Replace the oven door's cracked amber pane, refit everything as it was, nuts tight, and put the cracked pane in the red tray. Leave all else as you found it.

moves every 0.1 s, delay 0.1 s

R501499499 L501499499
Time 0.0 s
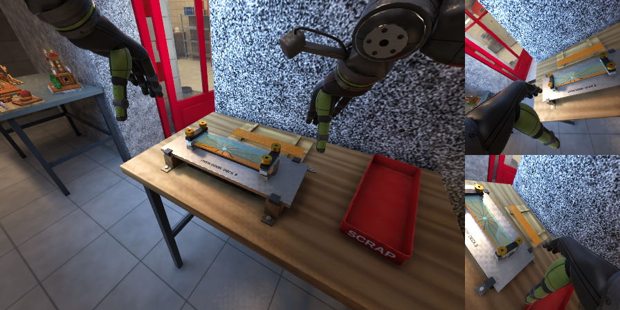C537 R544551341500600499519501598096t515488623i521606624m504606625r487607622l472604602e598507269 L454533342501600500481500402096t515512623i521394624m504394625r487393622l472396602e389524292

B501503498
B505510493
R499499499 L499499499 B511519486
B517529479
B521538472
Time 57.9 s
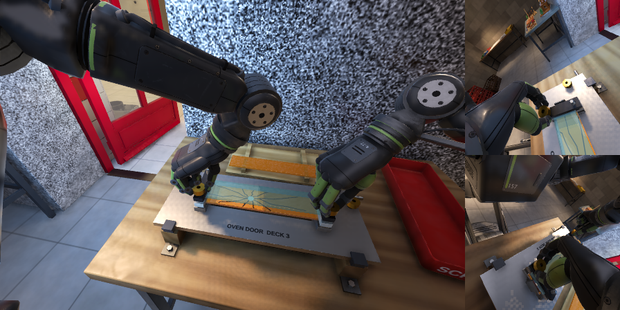C537 R547575312500600500404500473019t514530624i523565625m505563625r490543556l478542551e618543268 L480574326499600500600501498018t516471624i524439625m506437626r490457556l478458551e442498300

R501499498499542499500t501497500i500504500m500504500 L501499498499542499500t499504500i499496500m500496500
R500499498500551500500 L501499498500551499500t499503500
R499498499500550501500t500498500e511488469 L500500499500550499500
R499498500500548501500 L500500500500547499500
R499498500500546500500i500499500 L500499500500545499500e460509494
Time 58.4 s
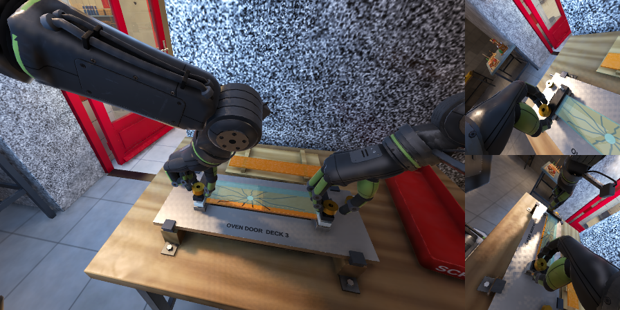C537 R547575312501600500409501541027t515527624i523570625m505569626r490543556l478542551e624540256 L480574326500600500574500433028t516475624i523433625m506432626r490458556l478458551e429498298

R498499499500544500500i500498500 L499499499500544500500
R498499499500545501500r500500501 L499499499500545500500m500498500r500500502l500501501
R498498499500546501500m501501500r500499502l500499501e487475510 L499500499500545499500m500498499l500501502
R498498500500547500500 L499500499500546499500i500499500
R498499500499547500500l500500501 L499500499500547500500t499499500m500500499r500501504l501502503e456536491
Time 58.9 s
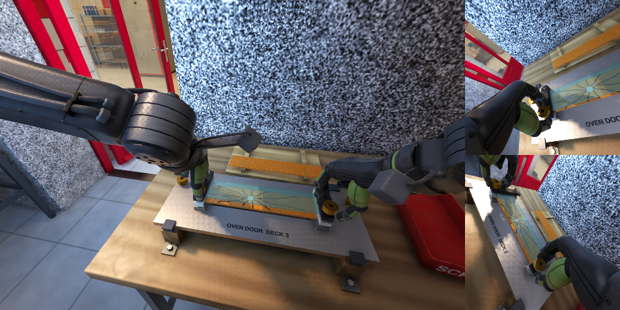C537 R547575312500600500472500596027t514526624i524569625m505568625r490543556l478542551e622530253 L481574326500600500498500400028t516476624i523434625m506431626r490458557l478459552e405508296

R499499500499547501500l501500501e467466527 L499500500500547500500i501498500l501501505
R500500499500546500500r500500503l500500503 L499499499500546500500m500501500l501500504
R499500499500545500500t500499501r500500504l501498505e459467524 L500498500500544499500r500500502l500500502
R499500500499545500500r500500504 L500499500500544499500r500500502l500500502e488537508
R500499499499546500500r500497504l500500503 L500499500500546500500e495541517
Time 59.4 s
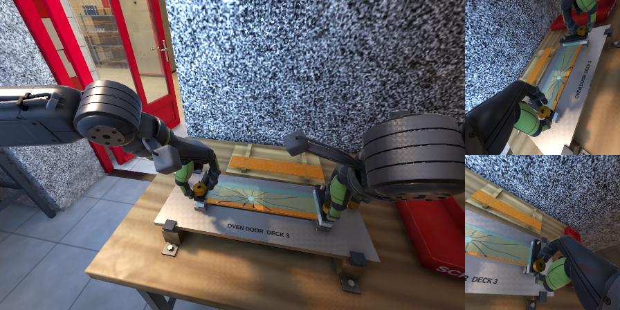C537 R547575312500600500556500583028t514526624i524568625m506569625r490542560l478541555e605512267 L481574325500600500422500437028t515475624i524432625m506431625r490459562l479460557e388526293

R500500499500547500500t501500500r500498503l500500502e459480516 L500500500500548500500r500500502e505537522
R500500500500550500500m501500500r500499503e454474507 L500500500500550500500r500500502l501500501
R500499499500552501500r500500502e455476504 L500500499500552500500r500500502l501500501
R500499499500554501500l501500501e459482503 L501499499501554500500
R501499499500546500500r500500501 L502499499501547499500r500501501l500500501
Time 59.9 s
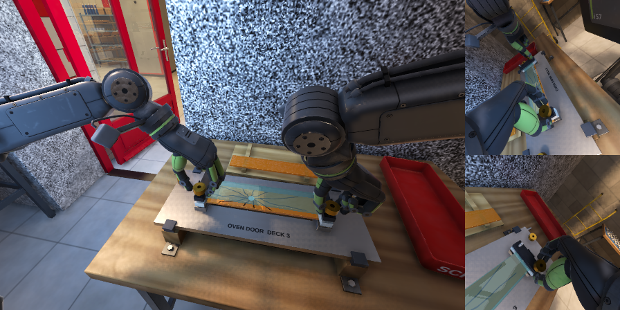C537 R547575312500600500600500505028t515525624i524568625m506569625r490540565l478540558e582500273 L481574325500600500403500524028t515475624i524432625m506431625r490459565l479461559e392541304

R501499499500524500500 L502499499500526500500
Rl500499501
R501499498500500500500
R500499498
L500499499500500500500
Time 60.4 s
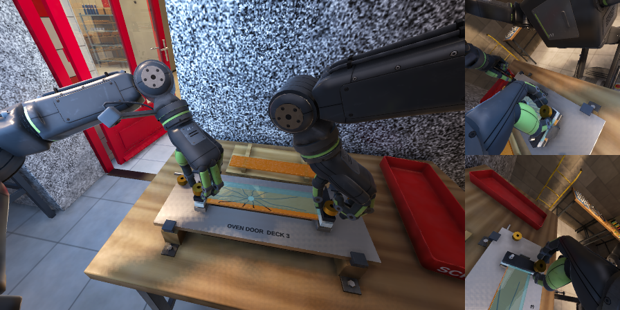C537 R547575312500600500593500464028t515525624i524568625m507569625r490540566l479539560e574498275 L481574325500600500422500563028t515475624i524432625m506431625r490460566l479461560e400542311

Rt500503500i500497500m500496500 Lt500498500i500502500m500503500
R501500499500498501500t500505500i500496500m500495500 L501500499500498500500t500496500i500503500m500505500
R501500499500495501500i500496500m500494500 L501500499500495500500i500503500
R501499499500479500500t500499500i500495500m500494500 L501499499500478500500t500501500i500503500m500505500
R501499499501458500500t500508498i500497499m499496498l501500499e514496488 L501499498501458500500i500504500m500504500
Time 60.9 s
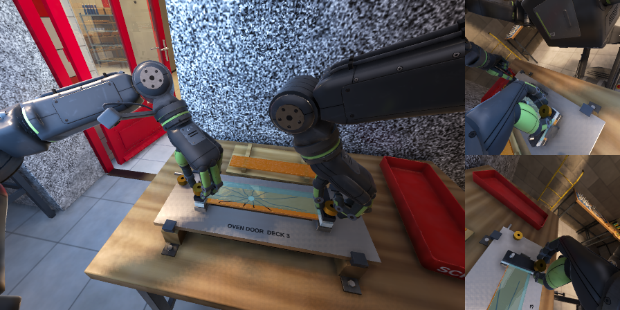C537 R547575312499600500594501467023t515528625i524565625m507565626r490540566l478539560e575498275 L481574325500600500420500560023t515473624i524434625m506435625r490460566l479461560e399543310

R500499498501448500500t501519494i499493497m499492496r500500497l501500497 L500499498501448500500
R500499499501447500500t502528490i498489496m499489494 L500498498500447500500t501497499i499500500m500501499e478489474
R501498500500450499500t502527490i498487496m500488495r500500497 L501498499500450500500t501485497i499504499m500507497r500499498l500500498
R501498500500454499500i498486496m500487495r500500497l501501497 L501499500501453500500t502476493i498509497m499512494r500500497e492484485
R501498500501456500500t501526491m500488495e540514479 L501499500501455500500t503473491i498512496m499515493l501500497
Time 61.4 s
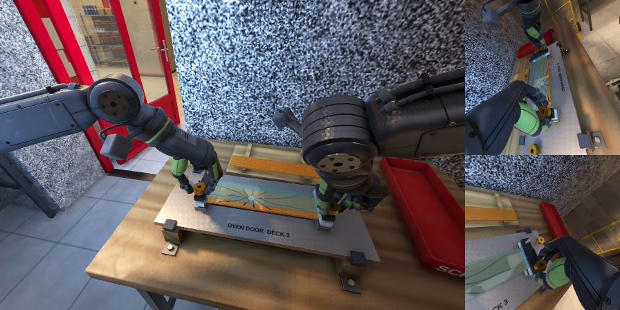C537 R547575312500600499585501553019t516530624i524565625m506563625r490540563l479539557e589499267 L481574326500600500403499475021t515473624i523437625m506436626r490460565l479461559e387538298

R501498500501455500500t500518494i499490497m500492496r500500497 L501498500500455500500m499515493r500500497
R501498500500455500500r500500497l500500498 L501498500500454500500t502474491i499511496m500516493r500500497l501499498
R501498500500453500500l500500498e543534475 L501499500500452500500l501500498
R501498500500451500500t500519494i498491497m500492497r500501497l500500498 L500499500500451500500r500500497l500500498e536465513
R501498500501452500500l500501498 L500498499500452500500
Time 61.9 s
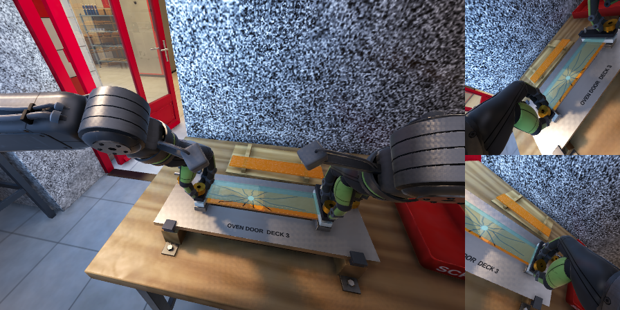C537 R547575312500600499505501600019t516529624i524564625m506563625r490540559l479540553e616516252 L481574326500600500465500406018t515471624i524439624m507436625r490460561l479460555e397523300

R501498500501455500500t500522492i498489496m500491496 L500499499500454501500r500499497l500500498e545467513
R501498500501457500500t501526491i498487496m499488495r500501499 L500499499500456501500e547467508
R500498500501457500500t501527490i498486496l500501499e512532503 L500499499500456501500l500499498
R500498500500456500500r499501499e508535514 L500499499500456500500t502482494i498507498m499514495r499499498l500499498
R500499500500454500500i498486495r499501499e503537524 L500499499499453500500t502481494m499514494e543478499
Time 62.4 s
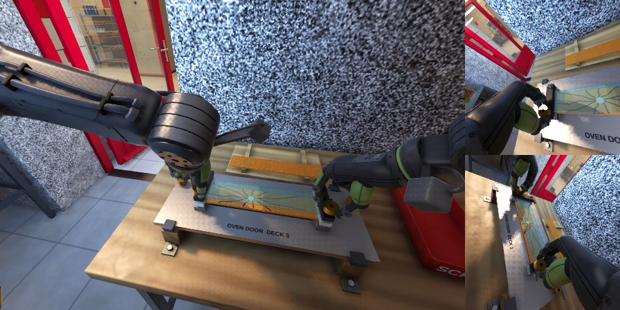C537 R547576312500600500435500576019t516530624i523565625m506563625r490541557l479541551e624530249 L481574326500600500540500408018t515470624i524439624m507436626r491459558l479460553e416510304

R500499500500449500500 L499499499499449500500t503479492i498509497m498516493r499499499l500499499e548471489
R499499499499445500500 L500499499500446501500t503476491i498511496m498517492r500498499e545478489
R499499499500444499500t499524490i498484494r500501500 L500499498500445501500t502475490i498512496e540486491
R498499499500456500500 L500499499500457500500t501475491m500517492
R498499498499478500500 L500499498500479500500
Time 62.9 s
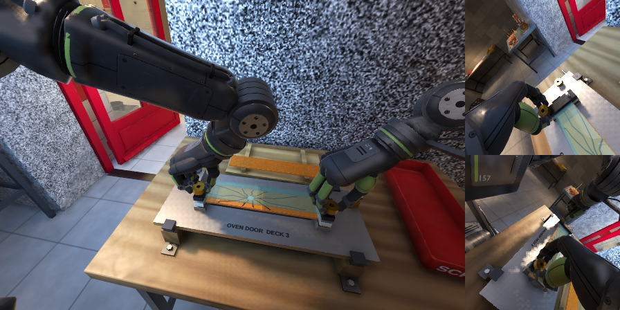C537 R547575312500600501400501491018t517532624i524566625m505563625r490542556l478542551e620542265 L480574326499600500598501481018t517470624i523438625m505436626r490457556l478459551e439498300

L500499498
hold
hold
Rt498517494i498489497m501491496r500501499
Rm501492496
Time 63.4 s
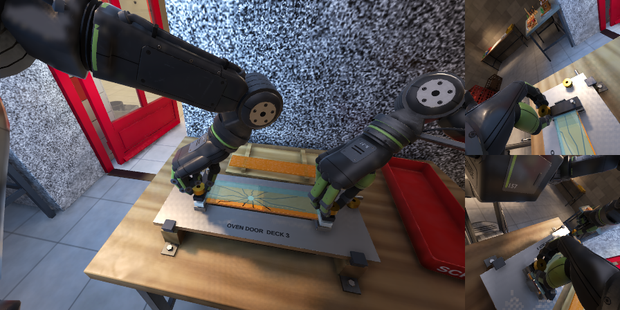C537 R547575312500600501404500472018t515531624i524565625m505563625r490543556l478542551e618543269 L480574326499600500600501500018t516470624i524438625m507436626r490457556l478459551e442498300

R498498497
hold
hold
R499498498500501500500t502517495i499492498m500492497 L500499498500503499500t500479493i498510497m499515494e500497498
R499498498500507500500t501507498i500497499m500497499 L500499498500508499500t500491498i499504499m499506498
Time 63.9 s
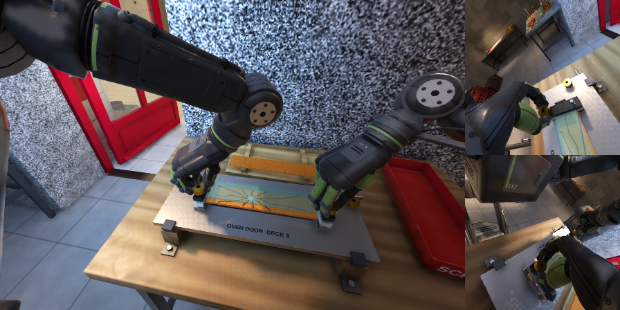C537 R547575312500600500404500472019t513530624i523564625m507564625r490544556l478542551e618542269 L480574325499600500600501500018t516470624i524438625m507436626r490457556l478459551e442498300

R499498498500526500500t500499500i500501500m500501500 L500499499500527499500t500501500i500499500m500499500
R500498498500544500500t500498500i500503500m500503500 L500499499500546499500t500503500i500497500m500497500
R500498498500550500500t501498500i500504500m500503500 L500499498500552499500t500504500i500496500m501496500
R499498500500550500500t501498500e510487471 L500499498500550499500
R499498501500548500500i500501500 L500499500500548499500
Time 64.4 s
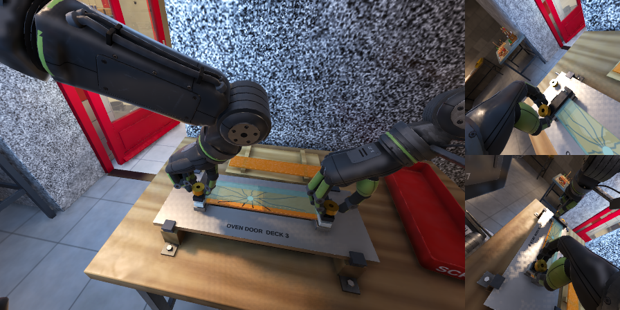C537 R547575311501600500404501527025t513527624i524566625m507568626r490544556l478542551e623541258 L480574326500600500584500446025t517473624i524434625m507433626r490457556l478459551e433497299

R499499500500545501500i500499500m500499499 L499499500500546500500e458511494
R499499499500544501500t501499500i499500500m500500499r500498504l500499504 L499500499500544500500m500499500r500501501l500501501
R499498499500545500500i500501500m500501500r500499503l500499503e491477503 L499499499500544499500t499500500i500499500m499499499r500501502l501502503
R498498499499546500500r500498506l501497504 L499500499500545499500m499500499r500501505l501502505
R498499500499547500500r500499505l501498503 L499500499500547500500r500501504l500500504e453533492
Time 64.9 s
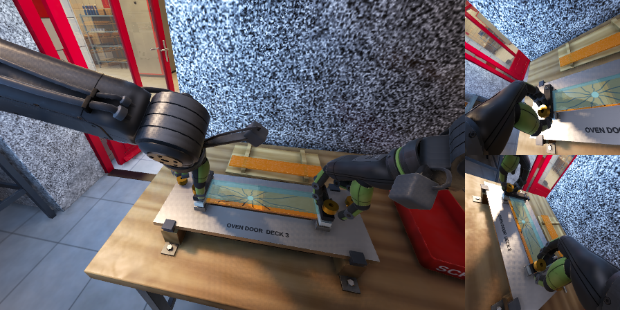C537 R547575312500600500458500591028t514525624i524568625m507569625r490542558l478541553e623532252 L481573326500600500512500401028t516475624i523433625m507431626r490458557l478460552e409505296

R499499500500548500500r500498503l501499503 L499500499500548500500r500501506l500500503
R499499500500548500500r500499503l500500503e466465527 L499499500500547500500r500501505
R499500499500546500500t501500500r500500502l500501503e460464525 L499499500500545499500r500501505l500500502
R499500499500545500500r500500502l500500502e458467523 L500499500500544499500r500500502
R499499499499545501500r500500502 L500499500500545500500r500500501l500500502e490536510
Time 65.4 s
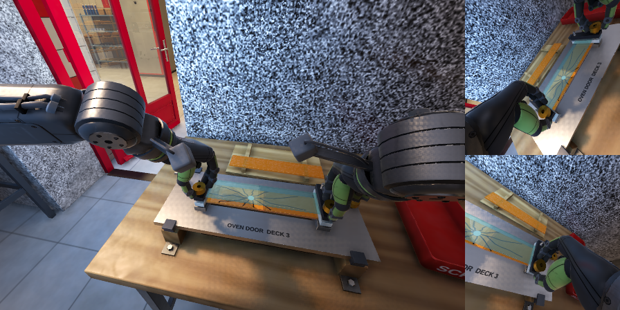C537 R547575312500600500551500586028t514525624i524568625m507569625r490540564l478539558e603511267 L481573326500600500425500433028t515475624i524432625m506431625r490460565l478460557e387527293

R500499499499546501500l500500501 L500499500500546500500e498541519
R500500500499548500500e458479515 L500500500500547500500e506536523
R500500500500550500500e453472506 L501500500500550500500
R500500499500552500500e454476502 L501500499500553500500
R501499498500554500500e461485504 L501499498500555499500
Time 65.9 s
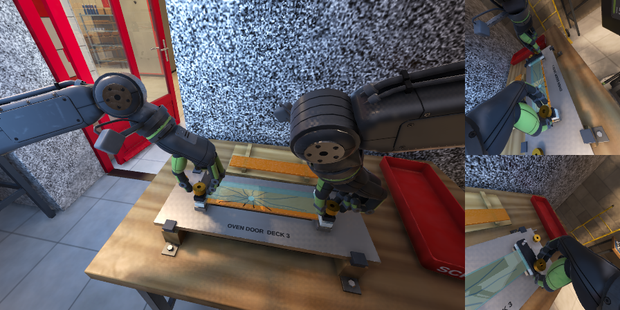C537 R547575311500600500598500521029t515525624i524569625m507569625r490540566l478539560e585501273 L481574326500600500400500507029t515475624i524432625m506431625r490460566l478460559e390541302

R501499499500542500500 L501499498500543499500l501501501
R501499499500520501500 L502499499501521500500
hold
hold
L500499498500500500500
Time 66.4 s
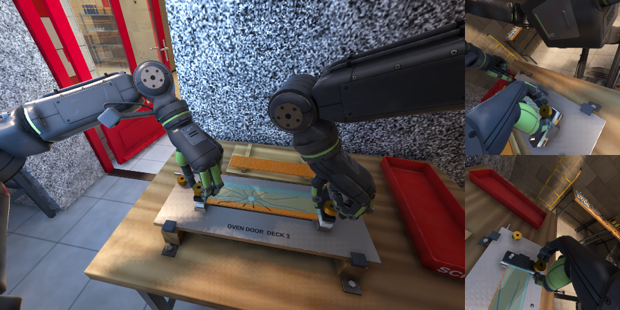C537 R547575311499600500593500463029t515525624i524569625m507569625r490540566l478539560e574498274 L481574325500600500422500563029t515475624i524432625m506431625r490460566l479461560e400543310

hold
L501499500
hold
hold
R502500499
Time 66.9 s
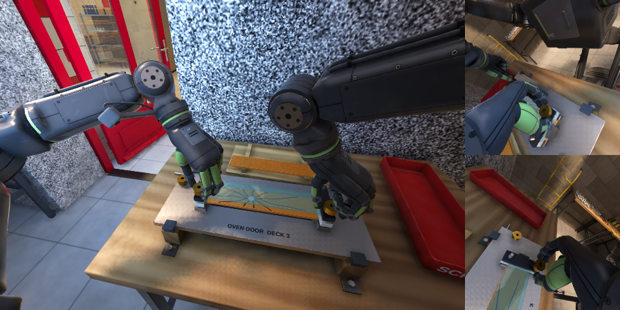C537 R547575311499600500593501464029t515525624i524569625m507569625r490540566l478539560e574498275 L481574325500600500422500563029t515475624i524432625m506431625r490460566l479461560e400543311

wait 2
R501499499
hold
Rt500503500i500497500m500495500 Lt500496500i500505500m500505500
R501499500501498499500 L500498498500498500500
R501498500501494499500t500503501i500496501m500495500 L500498498500493501500i500505500m500505500
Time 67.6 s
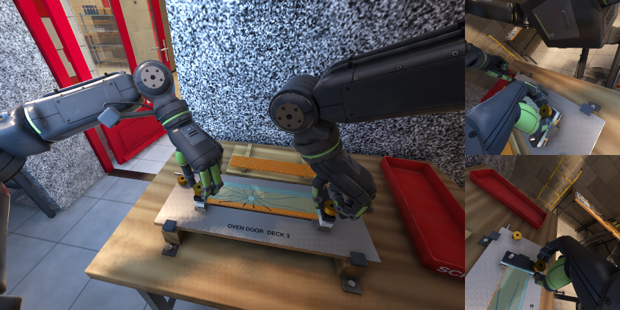C537 R547575312499600500593500464025t515526624i524567625m507567625r490540566l478539560e575498275 L481574325500600500422500562025t515474624i524434625m506433625r490460566l479461560e400543311

R500498499500477499500t500503501i500496501m499500500 L501498498501476501500t500502500i500505500m500505500
R501499499500457500500t500504500i500495500e515496487 L501499498501457501500t501491498i499504499m500504499l500500499
R501499499501448500500t500505499i499497499m500496499 L500499498500448500500t503479494i499508497m500508496r500500497l500500498
R501498498501447500500t501515495i499494497m500491497r500500498l501500498 L500498498500447500500t504470489i498511495m499511494l501500497e477487473
R501499498500450500500t501525491i498489496m500486495r500500497 L501498498500449500500t505472490i498512496m499512494r500500497
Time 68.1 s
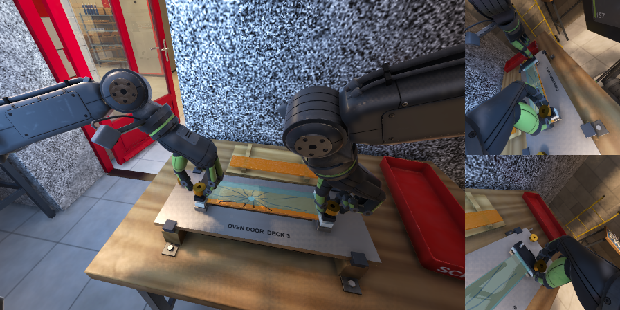C537 R547575312500600500596500528021t516529625i524564626m506565626r490540566l478539560e581497270 L481574325499600500400499501020t514472624i524437625m506437625r490460564l479461558e391541302

R502499498500453500500t501527489i498487495m499486494l501501497 L502498498501452500500t505472490i498514496m499514494r500500497l501499497
R502498499501454500500t500527490i498486496m499485494r500500497e542517478 L502498499501454500500t505473490e501481493
R502498499501454500500r500500497l501500498 L502498499501454500500r500500497l500500498
R503498499501454500500i498487496l500500498 L501498499500454500500r500500497l500500498
R503498499500453500500t500527489r500500497l500500498e543534475 L501498499500453501500
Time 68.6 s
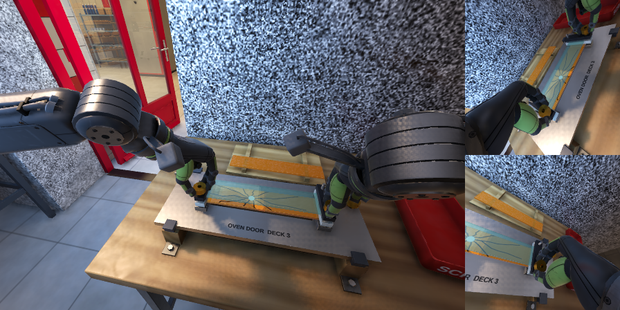C537 R547575312500600500538500593018t517530624i524562625m506563625r490540561l479540556e603505259 L481573325500600500437500423019t514471624i524438625m506436625r491460560l479461555e388532296

R503498499500453500500 L501498499500452501500r500499497l500499498
R503498500501454500500r500501497l500501498 L501498499501453501500e543465514
R503498500501456500500 L501498499501455502500e546464510
R503498500500458500500 L501498499500456502500t506473490i497513495r499499499l500499499e547466506
R503498501500457501500t498527489r500501498l500501498e513534503 L500498499500456501500
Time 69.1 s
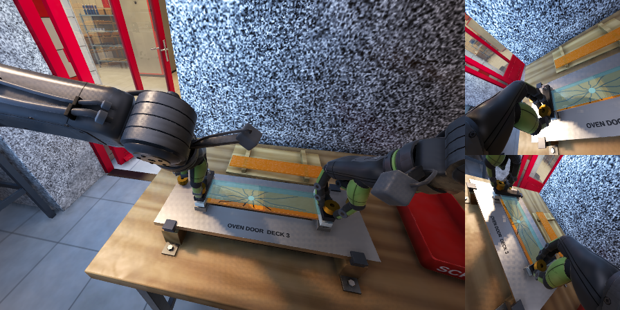C537 R547575312501600500447501585018t517531624i524563625m506564626r490541558l479541553e622526248 L481573326501600500526499403019t514471624i524438626m506436625r490459557l479460552e411512303

R502498501500456501500e510540515 L500498499500456501500
R502499501500454501500e504539524 L500499499499453502500i498515495r500499499l500499499e546476499
R502499501500449500500m500485493r499501499 L500499499499448502500e549470489
R502499501500446500500 L500498499500445501500e546478489
R501500501499445500500 L500498500501445501500e539486491
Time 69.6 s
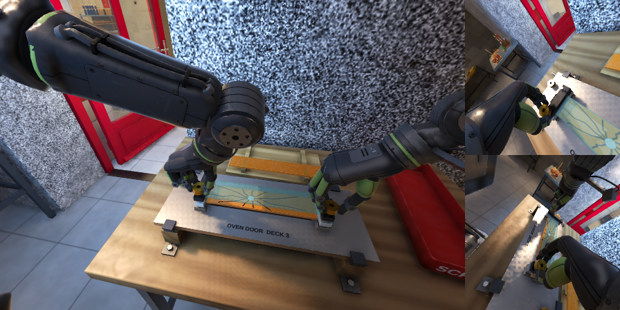C537 R547575312501600500402501519018t517531624i524563625m506564626r490542556l478542551e624540257 L480573325500600499589500454019t516470624i524437626m506437625r490458556l478458551e431501302

R500499501499459501500t498525490r500501500 L500498500500460500500
R500499501499481501500 L500498499500482500500
hold
hold
Rt498524491i498488496 Lt502482494i498511496m500510495r500499500
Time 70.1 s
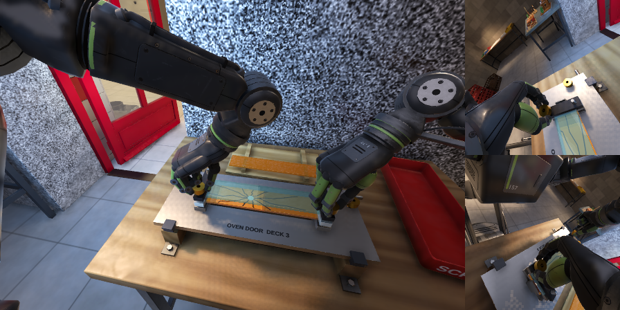C537 R547575312499600500404499472018t516531624i524563625m507565626r490543556l478542551e618543269 L480573325500600500600500499019t516470624i524437626m506437625r490458556l478458551e441498300

R500499500499502500500t499512496i499494498m499492497 L500499499500503500500t501491498i499505498m500505498
R500499500499508500500t500499500i500501500m500500501 L500499499500508500500t500501500i500499500m499500500r500501500e498497497
R500499500500527499500t500498500i500503500m500502500 L499498499500526499500t500502500i500498500m500498500r500501500
R500499500500545499500t500496500i500504500m500504500 L499499500500544499500t500504500i500496500m500496500
R500499500499551500500t500496500i499504500m500503499 L500499499500550500500m500496500
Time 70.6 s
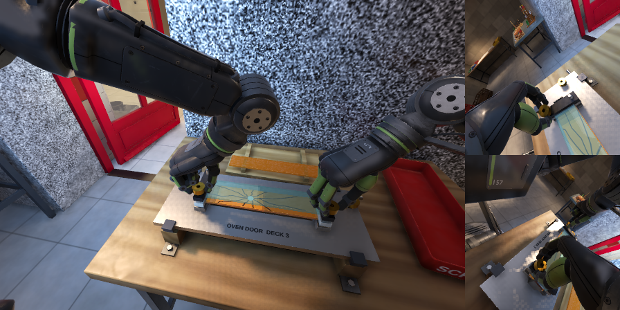C537 R547575312501600500400501498023t516529624i525566626m507568627r490543556l478542551e620542265 L480573325501600500596499472023t516473624i524434626m505435626r490458556l478458551e439497299

R500498500499550501500m500502499e511488469 L500499498500549500500m500497500e466502494
R499498500500548501500 L499499499500547500500
R498498499500546501500 L499499499500545499500i500499500r500501502l500501502
R498499499500545501500e497482493 L499500499500544499500r500501506l500501503e455517495
R499499499500545500500 L498500499500545500500m501500500r500501506l501502506
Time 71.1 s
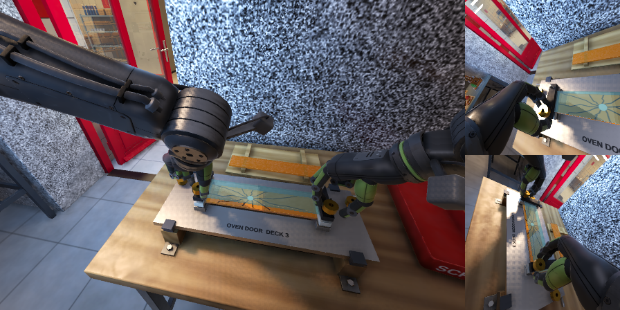C537 R547575312499600500437500578029t515526624i524569626m507570626r490543556l478542551e625537252 L481573326500600500537500407029t516475624i524431626m506431626r490459557l478459552e419500297

R498498499499546500500m500499500r500498503l501498502 L499499499500546500500r500501503
R498499500499548500500r500497504l501497503 L499499499499547500500t499500500r500500502l500500503e452534493
R498499500500549500500i500499500r500498506l500498505 L499500500500548500500r500500502l500500502
R499499500500548500500m500499500e464465529 L499500500500548499500i500501500l500501502
R499500500499547500500r500500503l500500503 L499499500500546499500r500500502l501501502
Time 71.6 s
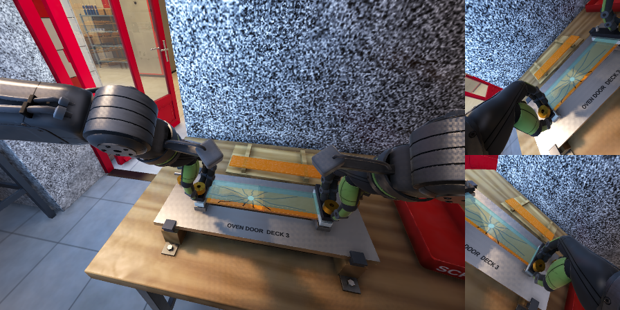C537 R547575312499600501521500598029t515525624i524569626m507570626r490540561l478539555e616522259 L481573325499600500451500413030t515475624i524431626m506431626r490459563l478460558e395517294

R499500499499546500500r500500502e457467524 L500499500500544499500r500500502
R500500499500545500500r500500502l501500502 L501499500500545500500e491536511
R500499499500546500500r500500502 L500499500500546500500r500500502l500500501e499541520
R500500499499548500500r500500502l501500502e457478514 L499500500500548500500e507534523
R500500500499550500500r500500502e452473505 L500500500500551500500
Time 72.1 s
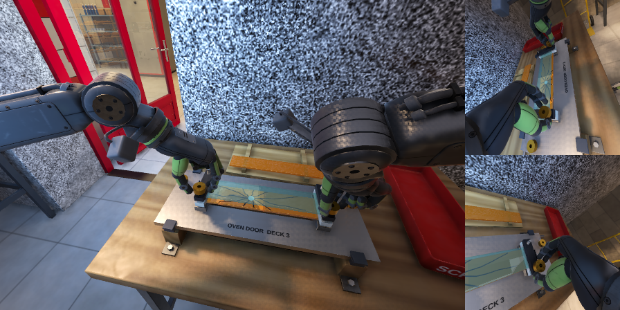C537 R547575312500600500588500547028t515525624i524568626m507569626r490540564l479539558e595507272 L481573326499600500402499480029t515475624i524432626m507431626r490460566l479461559e387536297

R500499499500553500500l500500501e454476502 L501500499500553500500
R500499499500554501500e462486505 L501499498500554500500
R501499499500540501500 L502499498500541499500
R501499499500517500500 L502499499500519499500
R501499498
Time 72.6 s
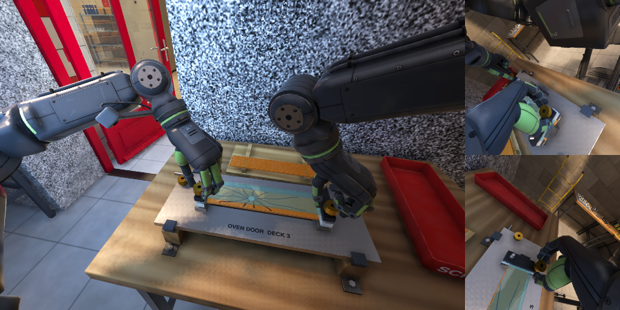C537 R547575312500600500593500463028t515525624i524568626m507569626r490540566l479539560e574498274 L481573325501600500422501562029t515475624i524432626m507431626r490460566l479461560e399543310

R500499498500500500500
R500499498
hold
hold
R501500499500498501500t500504501i500494500m500494500 L502500500500498501500t500495500i500506500m500506500
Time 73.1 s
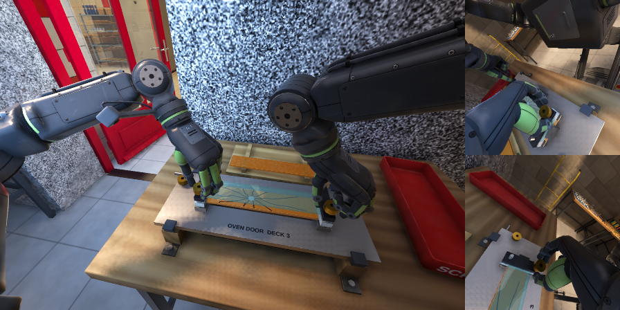C537 R547574312501600500593499463028t515525624i524568626m507569626r490540566l479539560e574498275 L480573325501600500422500562029t515475624i524432626m507431626r490460566l479461560e400543311

R501500499500492501500 L502500500501493501500
R501499499500473500500t500504500i500494500m500494500 L501499499501474501500i499506500m500506500
R501499499501455500500i499497499m500499499 L501499498500455501500t500496499i499503499m500502499
R500499499501448500500t500513496i499493497m499495497r500500499l500500499e526498482 L501499498500448500500t502485496i498508497m499506497r500500498l500500498
R500499499500448500500t502523492i498488496m499490495r500500497l501500497 L501499499501448500500t504475491i498513495m499510495r500500497e478486474
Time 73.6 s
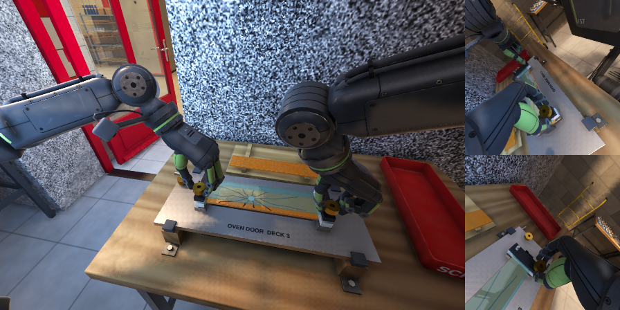C537 R548575312500600500599500511022t516528625i524565626m507564626r490540566l479539560e579497272 L481574326499600500402499519021t513473624i524437626m506437625r490460566l479461560e393542305

R501498499500450500500t502529489i498484495m499486494 L501498498501450500500t506472490i498513495m499511495l501500497
R502498499501453500500t502527490r500500497 L502498498500452500500t506472490i498514495m500511495r500500497l501499497
R502498499501454500500t501519494i498489497m500490497r500500497l501501497e542518478 L502498498500454500500r500500497e502481493
R502498499500454500500m500492497 L502498498500454500500l500500498
R502498499500454500500i497491497r500500497 L502498498500453500500r499500497l500500498
